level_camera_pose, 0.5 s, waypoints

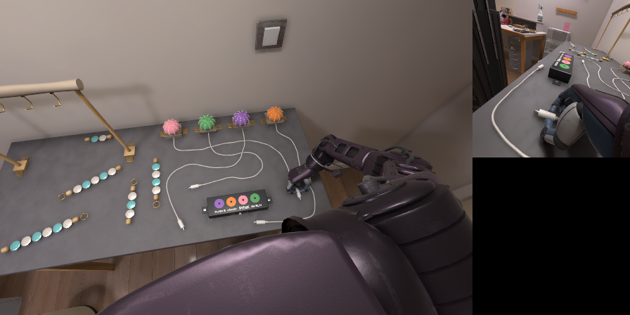R 214 734 251, 5 89 -45, -99 0 -10, 3, tips 15 27 90, 16 47 92, 5 37 56, -8 35 50, -18 34 45. Base. Head -24 62. Camera 1532, 0 88 48, 100 0 0
R553684313505589455401500490003t500500500i500500500m500500500r500500500l500500500 B500500500 E500500

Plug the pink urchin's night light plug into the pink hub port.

R553676313502594466401498488001t500502499i500498498r499501500l500501500
